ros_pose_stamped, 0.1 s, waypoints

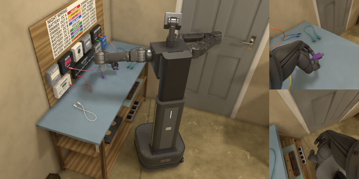R 463 -186 944, 33 62 -71, 22 -78 -58, 12, tips 14 22 91, 14 57 92, 5 36 62, -8 34 55, -18 33 50. L 423 352 824, -26 -26 -93, -76 66 3, 5, tips 16 -26 91, 15 -51 92, 5 -37 53, -8 -35 48, -18 -35 43. Base. Camera -1426 590 2120, 75 -17 -64, -20 -98 3
right_pose: {position: {x: 0.4630, y: -0.1864, z: 0.9442}, orientation: {x: -0.923, y: -0.050, z: -0.196, w: 0.326}}
right_gripper: {position: 0.0120}
right_thumb: {thumb_x: 0.0144, thumb_y: 0.0221, thumb_z: 0.0906}
right_index: {index_x: 0.0144, index_y: 0.0572, index_z: 0.0919}
right_middle: {middle_x: 0.0049, middle_y: 0.0362, middle_z: 0.0622}
right_ring: {ring_x: -0.0083, ring_y: 0.0338, ring_z: 0.0553}
right_little: {little_x: -0.0182, little_y: 0.0327, little_z: 0.0500}
left_pose: {position: {x: 0.4233, y: 0.3517, z: 0.8238}, orientation: {x: 0.410, y: -0.892, z: 0.067, w: 0.177}}
left_gripper: {position: 0.0054}
left_thumb: {thumb_x: 0.0163, thumb_y: -0.0262, thumb_z: 0.0909}
left_index: {index_x: 0.0151, index_y: -0.0510, index_z: 0.0921}
left_middle: {middle_x: 0.0054, middle_y: -0.0374, middle_z: 0.0528}
left_ring: {ring_x: -0.0083, ring_y: -0.0347, ring_z: 0.0475}
left_little: {little_x: -0.0183, little_y: -0.0346, little_z: 0.0433}
base: {forward: 0.0000, left: 0.0000, turn_left: 0.000}

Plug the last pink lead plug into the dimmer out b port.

right_pose: {position: {x: 0.4624, y: -0.1859, z: 0.9440}, orientation: {x: -0.923, y: -0.050, z: -0.196, w: 0.327}}
right_gripper: {position: 0.0122}
right_thumb: {thumb_x: 0.0144, thumb_y: 0.0219, thumb_z: 0.0907}
right_index: {index_x: 0.0144, index_y: 0.0573, index_z: 0.0919}
right_middle: {middle_x: 0.0048, middle_y: 0.0362, middle_z: 0.0617}
right_ring: {ring_x: -0.0085, ring_y: 0.0341, ring_z: 0.0548}
right_little: {little_x: -0.0178, little_y: 0.0330, little_z: 0.0492}
left_pose: {position: {x: 0.4478, y: 0.3343, z: 0.8375}, orientation: {x: 0.470, y: -0.862, z: 0.082, w: 0.170}}
left_gripper: {position: 0.0000}
left_thumb: {thumb_x: 0.0179, thumb_y: -0.0491, thumb_z: 0.0752}
left_index: {index_x: 0.0200, index_y: -0.0279, index_z: 0.0744}
left_middle: {middle_x: 0.0055, middle_y: -0.0374, middle_z: 0.0528}
left_ring: {ring_x: -0.0083, ring_y: -0.0348, ring_z: 0.0473}
left_little: {little_x: -0.0181, little_y: -0.0347, little_z: 0.0433}
